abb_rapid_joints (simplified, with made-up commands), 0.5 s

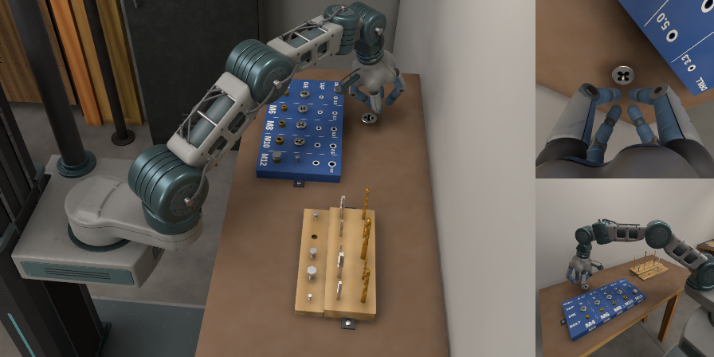R joints 11 -59 51 50 2 60 -42, 625 413 51, 23 24 -94, 0 97 24, 23, tips 0 -22 158, 22 0 157, 0 20 158, -21 0 158. Torso joints 545. Base. Camera 510 -789 980, -9 70 -71, 99 12 -2
MoveAbsJ [11.0,-59.4,50.8,49.7,1.6,60.4,-41.6], v10, fine, tool0;
g_MoveTo 23.0;
Set_thumb [0.0,-21.9,157.8];
Set_index [21.8,0.0,157.1];
Set_middle [0.0,20.1,157.5];
Set_ring [-21.0,0.0,157.8];
Set_torso [544.6];
Set_base [0.0,0.0,0.0];

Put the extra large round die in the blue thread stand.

MoveAbsJ [-4.8,-40.2,53.7,39.4,0.3,82.5,-33.5], v200, fine, tool0;
g_MoveTo 51.1;
Set_thumb [0.0,-34.7,157.7];
Set_index [34.6,0.0,157.6];
Set_middle [0.0,35.7,157.2];
Set_ring [-35.7,0.0,157.9];
